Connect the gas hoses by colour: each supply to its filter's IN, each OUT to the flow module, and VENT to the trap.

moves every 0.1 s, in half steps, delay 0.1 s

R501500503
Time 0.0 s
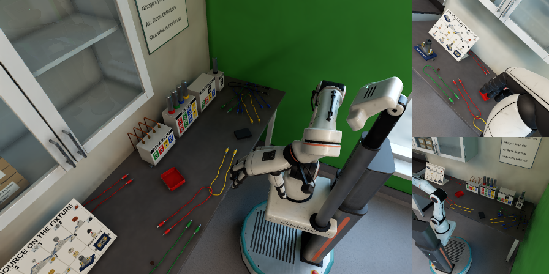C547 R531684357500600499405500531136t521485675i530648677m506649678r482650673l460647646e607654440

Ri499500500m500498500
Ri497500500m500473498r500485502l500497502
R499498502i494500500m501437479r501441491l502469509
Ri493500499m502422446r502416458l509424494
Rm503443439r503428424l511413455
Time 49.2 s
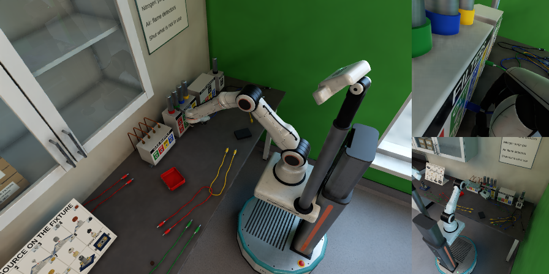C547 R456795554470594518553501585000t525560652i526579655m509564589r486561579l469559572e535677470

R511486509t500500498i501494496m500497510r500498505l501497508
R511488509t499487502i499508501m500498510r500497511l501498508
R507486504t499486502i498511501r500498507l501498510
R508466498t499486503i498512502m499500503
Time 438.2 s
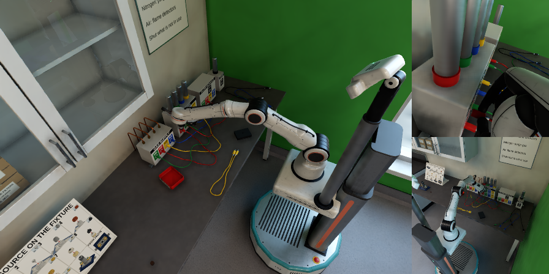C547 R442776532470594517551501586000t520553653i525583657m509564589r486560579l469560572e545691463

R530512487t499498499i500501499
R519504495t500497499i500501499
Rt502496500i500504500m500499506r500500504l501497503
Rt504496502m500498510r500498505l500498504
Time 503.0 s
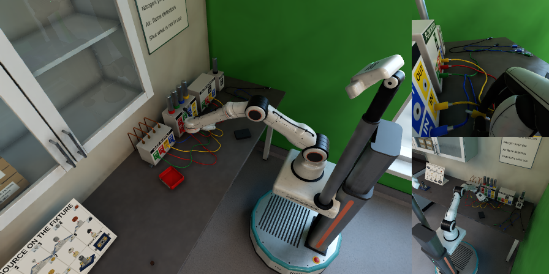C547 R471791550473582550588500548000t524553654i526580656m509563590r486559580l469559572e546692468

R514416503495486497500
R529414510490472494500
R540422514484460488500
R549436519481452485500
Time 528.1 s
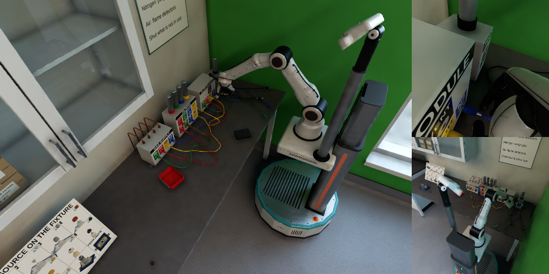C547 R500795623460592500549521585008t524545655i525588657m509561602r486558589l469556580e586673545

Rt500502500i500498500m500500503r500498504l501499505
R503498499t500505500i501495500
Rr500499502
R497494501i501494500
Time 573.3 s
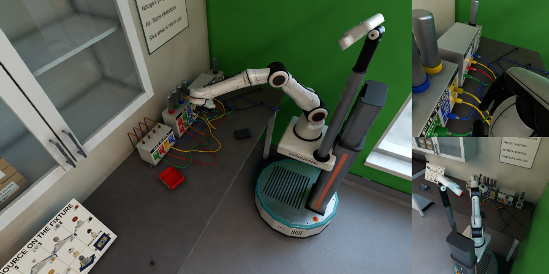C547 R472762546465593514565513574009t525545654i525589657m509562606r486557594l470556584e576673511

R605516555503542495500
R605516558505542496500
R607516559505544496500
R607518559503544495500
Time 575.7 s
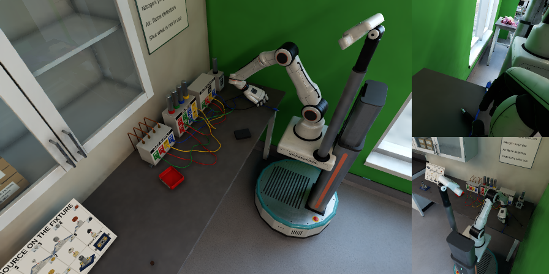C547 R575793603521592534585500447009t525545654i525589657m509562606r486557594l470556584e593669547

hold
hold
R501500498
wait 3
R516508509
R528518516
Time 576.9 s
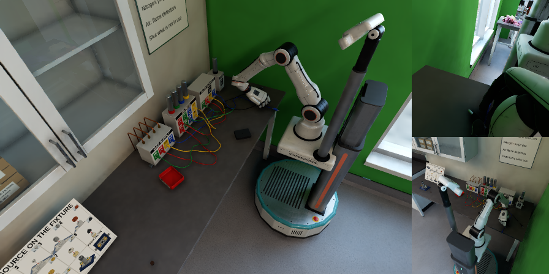C547 R580801606521592534585500447009t525545654i525589657m509562606r486557594l470556584e592672551

R501516498
hold
Rt500503499i501496498m500500498r500500499l501500499
Rt500510497i501490496m500499495r500500496l501500496
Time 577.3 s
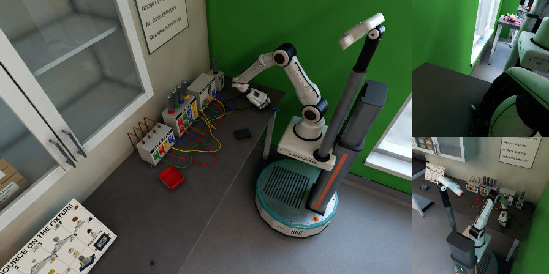C547 R580802606521592534585500447008t525545653i525588656m509562605r486557594l470556584e591672551

Rt501517493i503483492
Rt502526488i504476487m500500495r500500496l501501496
R503498499t503527486i505475485m500500495r500500496l501501496
Rt504528486i505474484r500500496
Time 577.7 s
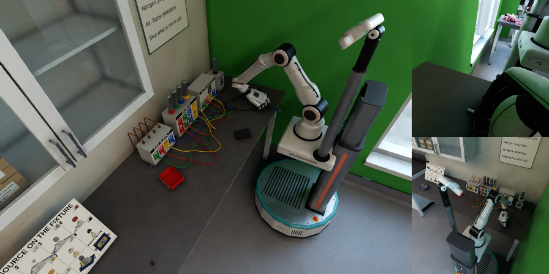C547 R580803606521592534585500447000t525552651i528581654m509562598r486557588l470557579e591673551

Rt505529485i504473483m500500496r500501496l500501497
Rt505529484i505472483m500500496r499501496l500501497
Ri506472482m500500496r499501496l500501497
Rm500501496r499501496l500501497
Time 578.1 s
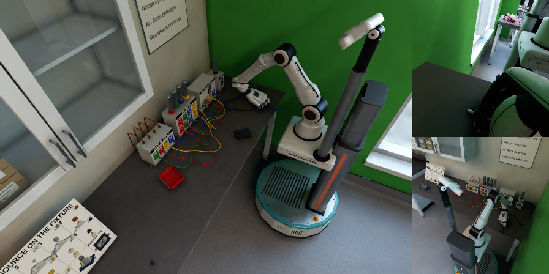C547 R580803606521592534585500447000t524553653i526581655m509561593r486558583l470558575e591672551

hold
Rm500502498r500502498l500501498
hold
R501502498
R495502502t506529482m500501499r499502499
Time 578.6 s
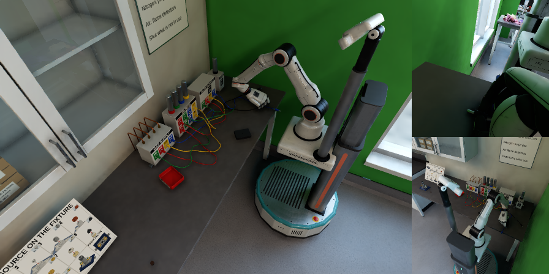C547 R580802606521592534585500447000t524553653i526581655m509563590r486560580l469559573e591672551

R487502506
R483502509
R482502511
R482502511
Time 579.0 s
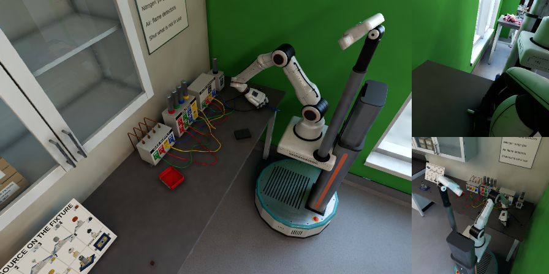C547 R577803608521592534585500447000t524553652i526581655m509564589r485561580l469559572e589674552

R485502510
R482502511
R485502510
R490502506
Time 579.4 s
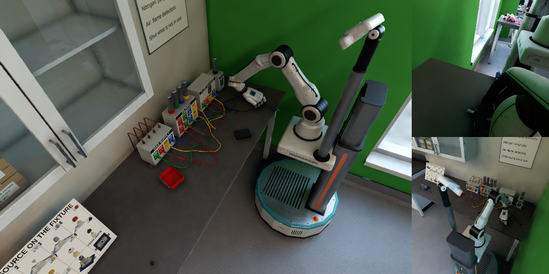C547 R573803610521592534585500447000t524553652i526581655m509564589r485561580l469559572e587676553

hold
hold
hold
R489502507
R479502513
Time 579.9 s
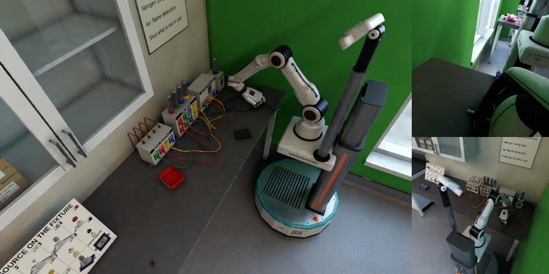C547 R572802611521592534585500447000t524553652i526581655m509564589r485561580l469559572e587677554

R475502516
R475502516
R475502516
R476502514
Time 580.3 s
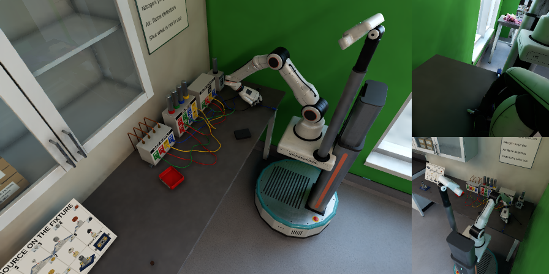C547 R567802614521592534585500447000t524553652i526581655m509564589r485561580l469559572e585680555

R476502514
R476502514
R486502508t505531482i506470480
hold
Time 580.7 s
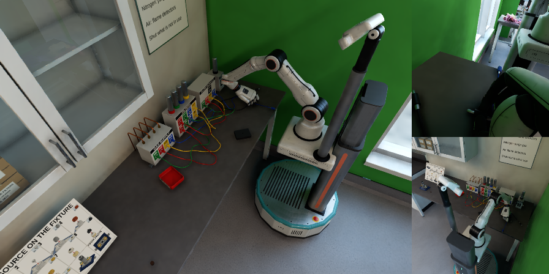C547 R562802617521592534585500447000t524554653i526581655m509564589r485561580l469559572e582684557

hold
hold
hold
hold
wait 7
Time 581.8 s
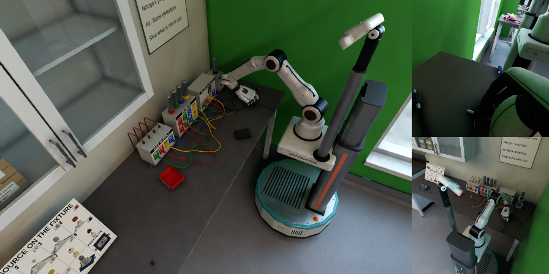C547 R562802617521592534585500447000t524554653i527581655m509564589r485561580l469559572e582684557

hold
hold
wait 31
R502474501
R500444500500498500500
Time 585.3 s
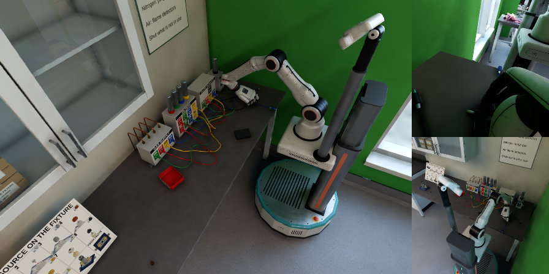C547 R562802617521592534585500447000t524554653i527581655m509564589r485561580l469559572e582684557

R493420496500490500500t506532480i506469479
R482414492500478500500t506529483i506472482r500501499
R467420486500460500500t506532480i506469479
R455436482498446499500
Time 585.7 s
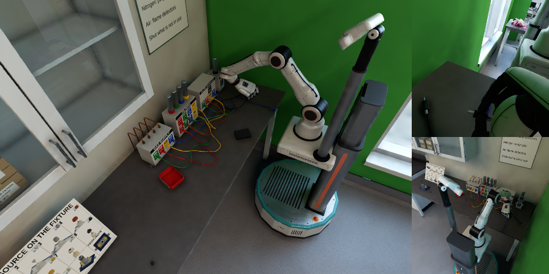C547 R557783616514592536593501463000t523554653i526581656m509564589r485561579l469559572e588673548

R450448479498442499500
R450456479500442500500
R449464476500442500500
R449468476498442499500
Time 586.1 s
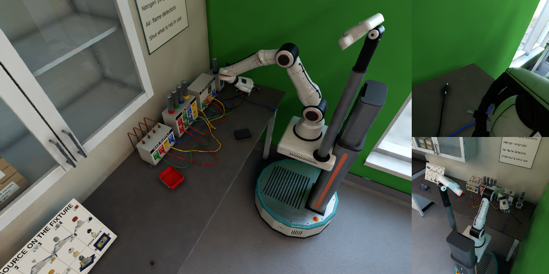C547 R545774611497593538600500507000t523554654i526581656m509564589r485561579l469559572e593665537

R448470475498440499500
R445472476500440500500
R443476479499442502500
R441480483497442501500
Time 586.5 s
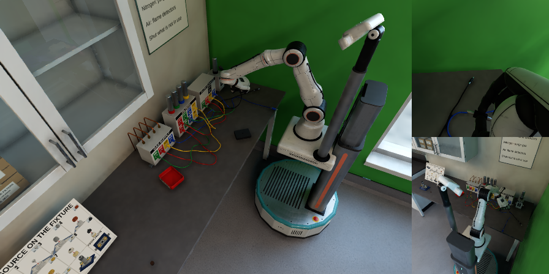C547 R531768606482593532586500550000t523554654i526581656m509564589r485561579l469559572e599659529

R432484487497440501500
R425492494499444502500
R420508507499452502500
R417522520499464502500
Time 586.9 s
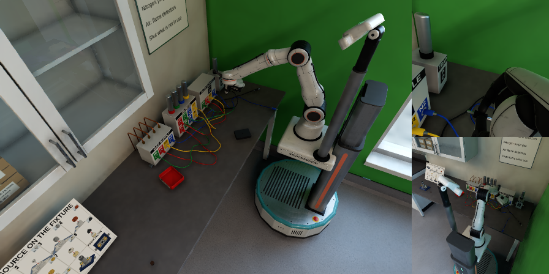C547 R514767604471594521558500581000t523554654i526581656m509564589r485561579l469559572e601658527

R419534532499480502500
R423538542
R436532540
R453520533
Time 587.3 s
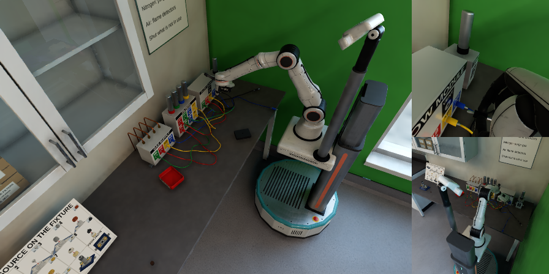C547 R499774610470594517550500586000t523554654i526581656m509564589r485561579l469559572e591665532

R476506518
R495500509
Rt506530481i506470480
Rt506527484i505474483m500501498r500501498l500501499
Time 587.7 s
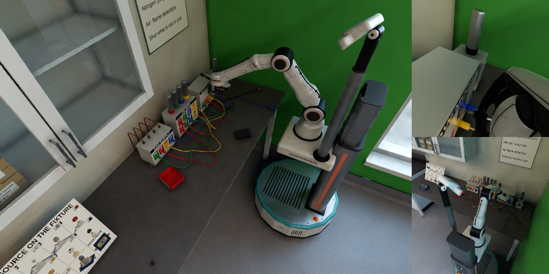C547 R494776613469594518551500586000t523554654i526581656m509564589r485561579l469559572e585669535

Rt505523487i504477486m500501496r500501497l500501498
Rt504519490i503481489r500501497l500501498
Rt504515493i502485492
Rm500499501r499500500l500500501
